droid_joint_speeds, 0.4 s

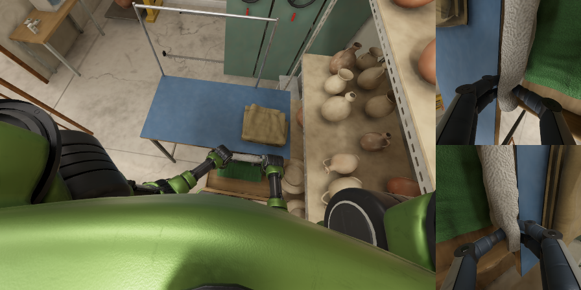R joints 1 -16 87 0 -76 -1, 394 -224 819, 57 0 -82, 82 0 57, 7, tips 0 -10 141, 12 15 146, -12 14 146. L joints -39 -5 77 3 -76 39, 394 22 819, 57 0 -82, -82 0 -57, 6, tips 0 10 142, 12 -14 146, -12 -13 146. Torso joints 821. Base. Camera 87 8 1800, 35 6 -94, 16 -99 0

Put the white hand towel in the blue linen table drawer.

[0.00, -0.06, -0.18, 0.00, 0.36, 0.00, 1.00, 0.000, 0.000, 0.000, 0.000, 0.000, 0.000, 0.000, 0.000, 0.000, -0.14, -0.05, -0.18, -0.08, 0.34, 0.17, 1.00, 0.000, 0.000, 0.000, 0.000, 0.000, 0.000, 0.000, 0.000, 0.000, 0.000, 0.000, 0.000, 0.000]
